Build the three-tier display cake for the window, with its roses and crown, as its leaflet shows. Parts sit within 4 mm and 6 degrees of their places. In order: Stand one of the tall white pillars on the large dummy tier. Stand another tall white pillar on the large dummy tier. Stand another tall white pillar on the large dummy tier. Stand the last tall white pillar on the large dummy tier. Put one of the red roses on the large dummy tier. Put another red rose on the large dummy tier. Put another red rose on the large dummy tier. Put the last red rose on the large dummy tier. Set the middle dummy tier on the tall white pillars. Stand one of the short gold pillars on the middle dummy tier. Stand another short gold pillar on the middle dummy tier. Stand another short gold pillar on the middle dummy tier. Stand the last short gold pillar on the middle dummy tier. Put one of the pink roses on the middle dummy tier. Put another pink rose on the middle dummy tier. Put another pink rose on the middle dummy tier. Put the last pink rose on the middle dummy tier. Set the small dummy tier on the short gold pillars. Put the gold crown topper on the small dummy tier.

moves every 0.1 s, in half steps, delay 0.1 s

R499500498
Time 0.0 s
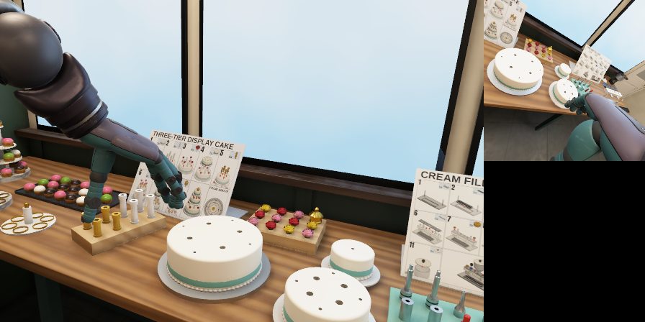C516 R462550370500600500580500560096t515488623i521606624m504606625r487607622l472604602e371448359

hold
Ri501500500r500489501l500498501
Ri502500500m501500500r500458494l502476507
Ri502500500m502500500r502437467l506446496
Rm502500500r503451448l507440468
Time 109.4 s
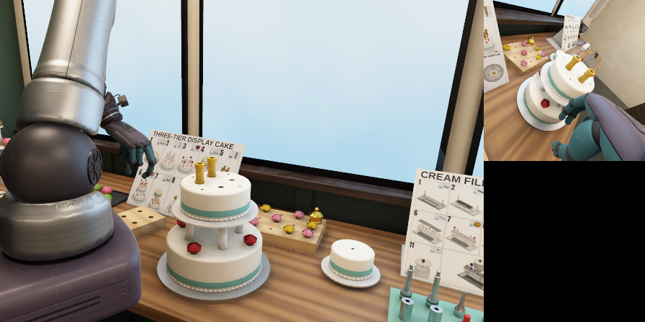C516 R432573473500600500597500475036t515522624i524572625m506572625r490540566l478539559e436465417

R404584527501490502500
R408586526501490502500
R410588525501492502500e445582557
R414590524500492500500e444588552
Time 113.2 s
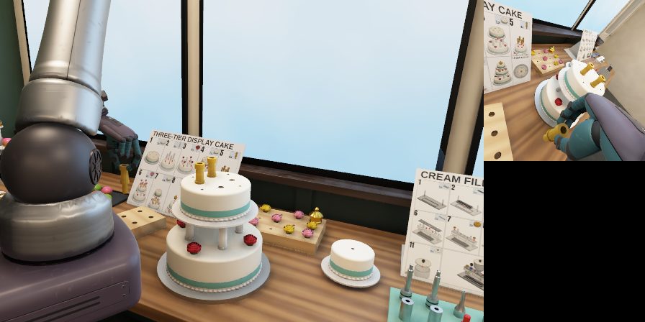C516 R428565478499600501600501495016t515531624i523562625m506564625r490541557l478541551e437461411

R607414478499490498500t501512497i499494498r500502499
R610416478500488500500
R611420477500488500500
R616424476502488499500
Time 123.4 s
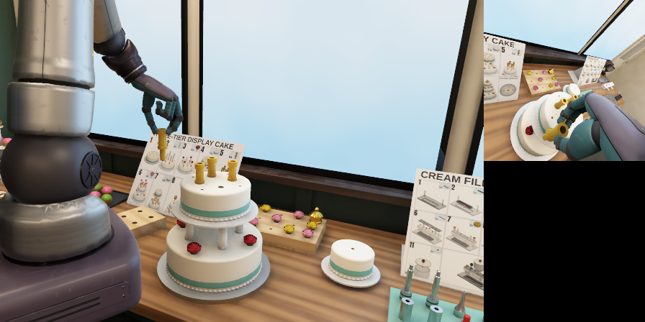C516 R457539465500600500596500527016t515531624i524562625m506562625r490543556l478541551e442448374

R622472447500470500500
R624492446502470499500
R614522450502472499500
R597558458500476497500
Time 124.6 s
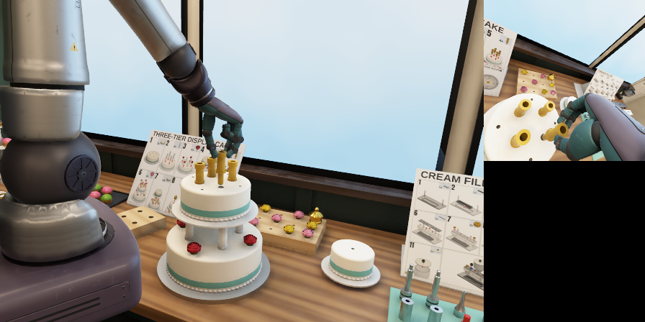C516 R490551452500600500585500553016t515531624i524562625m506562625r490543556l478541551e442447368

R503514498
R503526498
R502534499
R500540500
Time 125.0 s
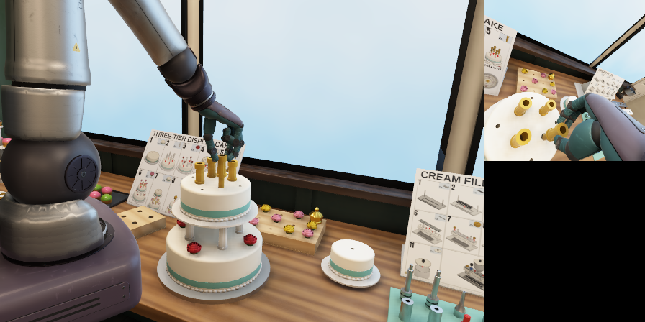C516 R491555452500600500585500553016t515531624i524563625m506562625r490543556l478541551e443448371

R499542498
R499532498
hold
hold
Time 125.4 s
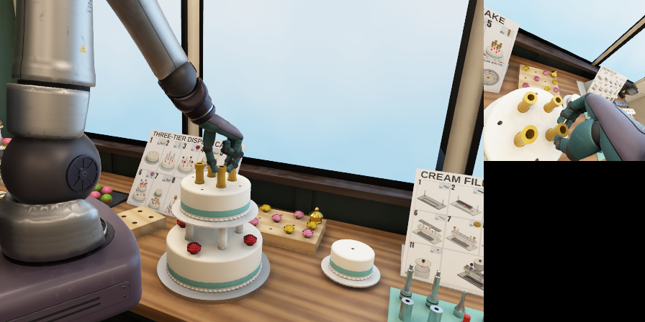C516 R490560452500600500585500553016t515531624i524562625m506562625r490543556l478541551e445448374

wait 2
Rt500510498i499496499m500496499
Rt500503500i500499500m500498500
Rt500499500i500501500m500501500
Rt500497500i500503500m500503500
Rt500495500i500505500m500505500
Rm500504500
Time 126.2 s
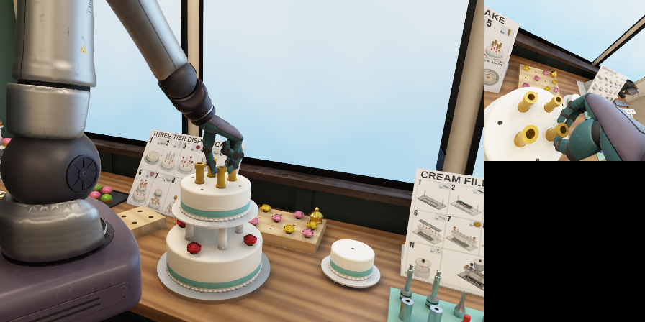C516 R490561452500600500585500553023t515527624i524566625m506566625r490543556l478541551e445448375

Rm500504500r500498502l500499502
Ri500502500r500497504l501497503
Rt500499500r500498507l501498505
hold
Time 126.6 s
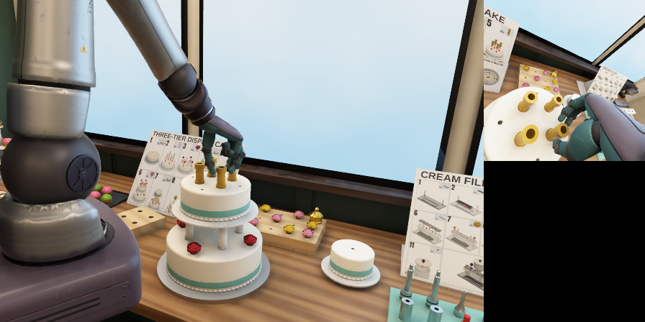C516 R490561452500600500585500553029t515525624i524569625m506569625r490541559l479539554e445448375

R500496497r500499503l500500502
R500484497r500500502l500500502
R502468499t500495500i500505500m500505500r500500502
R511444509r500500502
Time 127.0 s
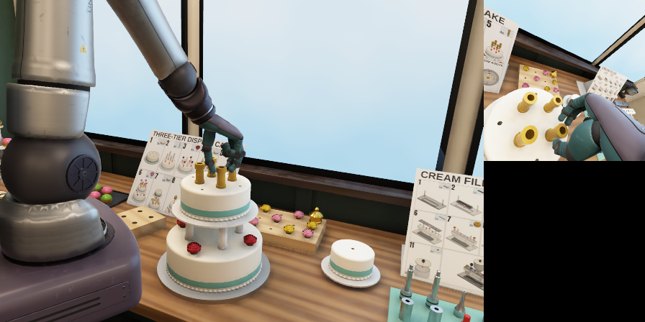C516 R490559452500600500585500553030t515524624i524570625m506570625r490540564l478539557e445448374

R525428524500496500500r500500502l500500502
R547440552501492502500
R569470576501488502500
R583508593500486500500
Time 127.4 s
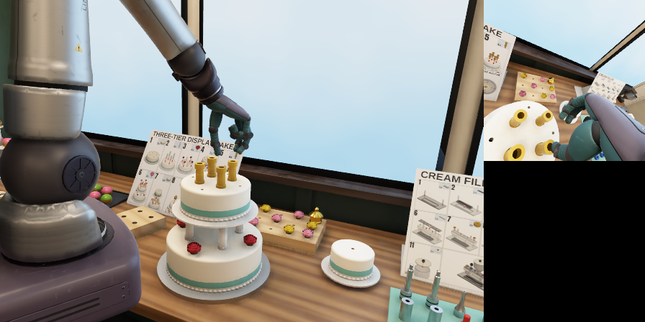C516 R497549460500600500583500556039t515520624i524574625m506574625r490540566l478539560e446448375

R587534598500486500500
R586552596502488499500
R583562593502488499500
R581568590502488499500
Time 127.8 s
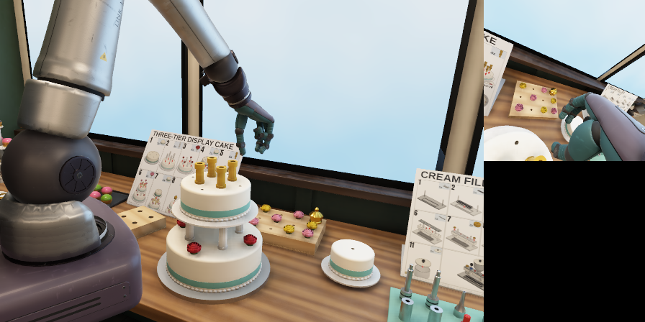C516 R510555475499600499579501561040t515520624i524574625m506574625r490540566l478539560e455452388

R579574586502486499500
R576578586502488499500
R575580584502488499500
R572584584502488499500e589594569
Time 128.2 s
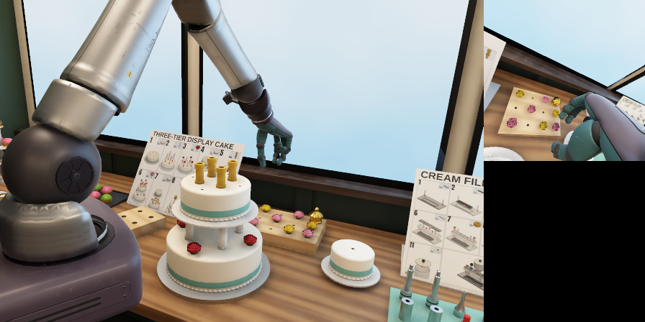C516 R524567490500600499574501567040t515520624i524574625m506574625r490540566l478539560e470463403

R572586581503488500500
R571590579503488500500
R570592578503490500500
R567596577502490499500
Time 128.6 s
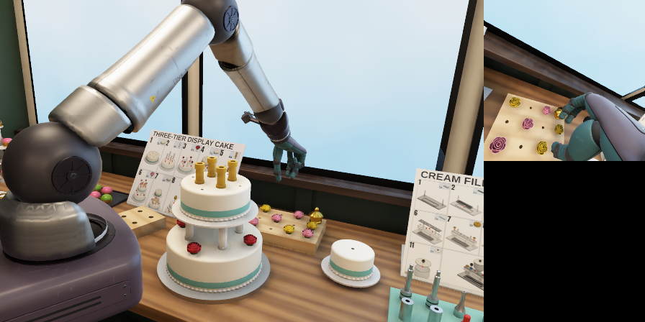C516 R537582505499600499569501572040t515520624i524574625m506574625r490540566l478539560e485480414

R563600575502490499500
R560604570502490499500
R554604562502490499500
R543594546
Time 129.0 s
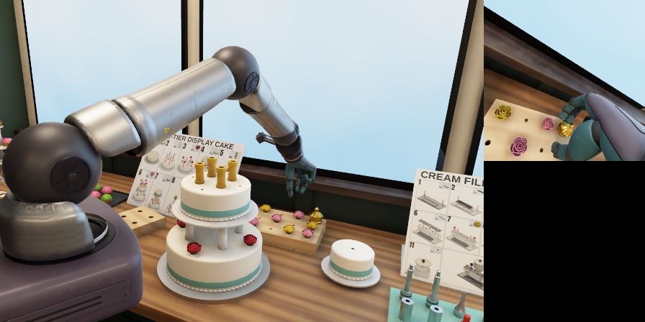C516 R548600518499600499564501576040t515520624i524574625m506574625r490540566l478539560e496505423

R525578529502496499500
R512548513
hold
R500506500
